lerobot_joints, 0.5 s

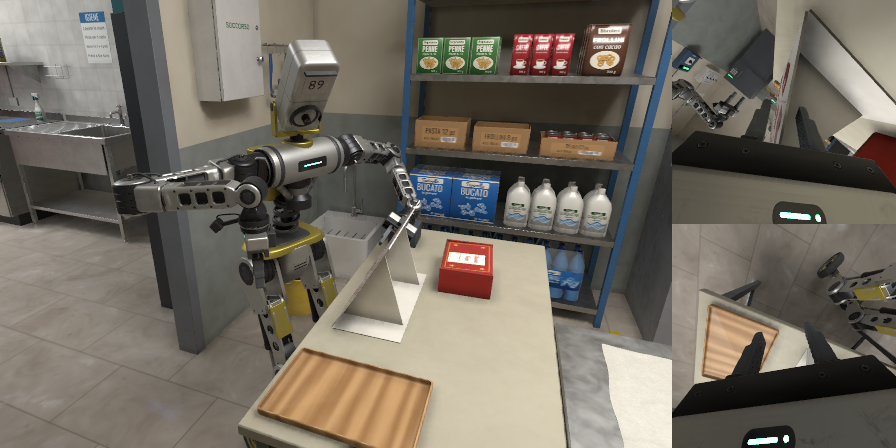R joints 79 92 -72 129 -86 94 -21, 300 -360 212, 0 0 -100, -86 52 0, 55. L joints -43 75 2 120 -36 43 -77, 262 197 99, 16 -92 -36, 80 34 -49, 36. Torso joints 438. Base. Camera 1060 -886 700, -65 67 -36, 72 69 0
{"right_j1.pos": 78.8, "right_j2.pos": 91.9, "right_j3.pos": -72.4, "right_j4.pos": 129.4, "right_j5.pos": -85.6, "right_j6.pos": 94.4, "right_j7.pos": -21.2, "right_grip.pos": 50, "left_j1.pos": -43.4, "left_j2.pos": 75.0, "left_j3.pos": 2.0, "left_j4.pos": 120.4, "left_j5.pos": -35.9, "left_j6.pos": 42.9, "left_j7.pos": -77.4, "left_grip.pos": 33, "t1.pos": 437.7, "forward.pos": 0.0, "left.pos": 0.0, "turn_left.pos": 0.0}

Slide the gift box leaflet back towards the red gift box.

{"right_j1.pos": 78.6, "right_j2.pos": 91.9, "right_j3.pos": -72.5, "right_j4.pos": 129.4, "right_j5.pos": -85.8, "right_j6.pos": 94.3, "right_j7.pos": -21.2, "right_grip.pos": 50, "left_j1.pos": -56.4, "left_j2.pos": 66.7, "left_j3.pos": 25.0, "left_j4.pos": 118.5, "left_j5.pos": -41.0, "left_j6.pos": 57.0, "left_j7.pos": -71.0, "left_grip.pos": 39, "t1.pos": 438.6, "forward.pos": 0.0, "left.pos": 0.0, "turn_left.pos": 0.0}
